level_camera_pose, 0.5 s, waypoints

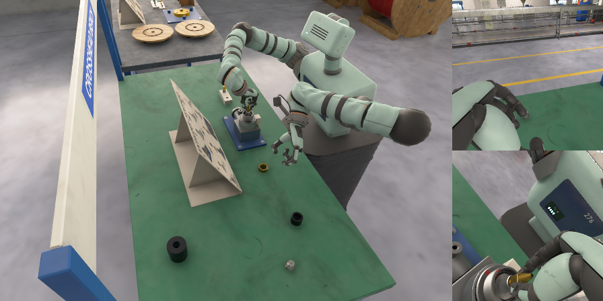R 99 692 922, 0 100 0, 91 0 42, 3, tips 13 28 104, 13 50 105, 6 38 53. L 161 610 566, -60 74 -28, -43 0 90, 20, tips 14 -17 90, 14 -62 91, 5 -37 62. Base. Camera 849, 1 71 70, 100 -1 0
R525673481500600500591500542003t500500500i500500500m500500500 L540653391440574472457500590020t500500500i500500500m500500500 B500500500

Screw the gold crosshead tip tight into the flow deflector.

R525673481500600500573500431000t502517494i503483493
